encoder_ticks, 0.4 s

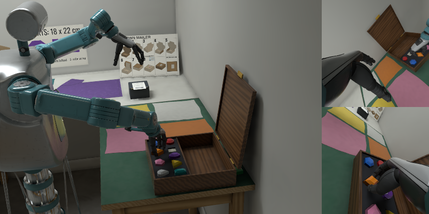R joints 94 40 -118 94 80 -24 10, 516 -145 79, 0 0 -100, 65 76 0, 25, tips 15 27 125, 21 67 126, 4 67 125. L joints 99 37 -62 115 73 -98 58, 460 119 395, 0 0 -100, -97 24 0, 96, tips 15 12 123, 21 -106 124, 4 -106 125. Torso joints 369. Base. Camera 233 -1500 899, 20 89 -41, 97 -24 -5
3112,2506,703,3115,2960,1771,2162,25,15,27,125,21,67,126,4,67,125,3176,2469,1340,3357,2875,929,2710,96,15,12,123,21,-106,124,4,-106,125,369,0,0,2048

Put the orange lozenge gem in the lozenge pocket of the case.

3111,2506,703,3114,2959,1771,2162,24,15,26,125,21,67,126,4,67,125,3176,2469,1340,3357,2876,929,2711,96,15,12,123,21,-106,124,4,-106,125,369,0,0,2048
